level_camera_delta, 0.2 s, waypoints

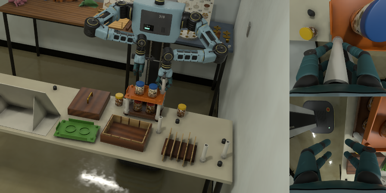R 55 1056 1810, 0 100 0, -20 0 -98, 33, tips 19 -25 131, 19 25 131, -19 24 131, -19 -25 131. L 212 1073 1689, 1 100 -1, -98 1 19, 18, tips 18 16 131, 19 -18 131, -19 -7 127, -19 7 127. Base. Camera 1247, 5 56 82, 100 -9 0

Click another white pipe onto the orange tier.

R500501499500500500499t500500500i500500500m500500500r500500500 L500501500500500500517t500509500i500491500m500485503r500514503 B499500500
